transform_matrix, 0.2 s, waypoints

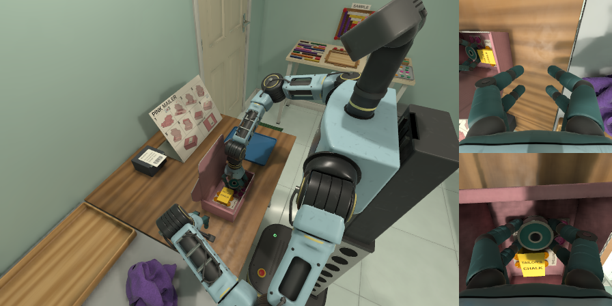R 386 -14 789, 0 0 -100, -100 3 0, 36, tips 19 -26 130, 19 26 130, -19 26 131, -19 -27 131. L 381 295 901, 0 -34 -94, 0 94 -34, 35, tips 19 26 131, 19 -25 131, -19 -26 131, -19 26 131. Base. Camera 142 546 1636, 30 -62 -72, -90 -44 0
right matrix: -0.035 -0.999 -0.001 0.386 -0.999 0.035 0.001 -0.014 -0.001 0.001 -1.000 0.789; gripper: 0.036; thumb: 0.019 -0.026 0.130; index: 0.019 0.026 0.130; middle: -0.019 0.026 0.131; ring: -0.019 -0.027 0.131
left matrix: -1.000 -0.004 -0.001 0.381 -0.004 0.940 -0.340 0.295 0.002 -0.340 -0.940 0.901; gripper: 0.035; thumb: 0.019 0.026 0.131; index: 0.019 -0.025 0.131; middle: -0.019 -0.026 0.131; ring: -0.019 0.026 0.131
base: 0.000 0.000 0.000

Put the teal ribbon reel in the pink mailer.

right matrix: -0.035 -0.999 -0.001 0.386 -0.999 0.035 0.000 -0.014 0.000 0.001 -1.000 0.819; index: 0.019 0.028 0.130; middle: -0.019 0.028 0.131; ring: -0.019 -0.029 0.131
left matrix: -1.000 -0.004 0.000 0.381 -0.004 0.939 -0.343 0.294 0.001 -0.343 -0.939 0.901; gripper: 0.027; thumb: 0.019 0.022 0.131; index: 0.019 -0.023 0.131; middle: -0.019 -0.023 0.131; ring: -0.019 0.024 0.131
base: 0.001 0.000 0.000
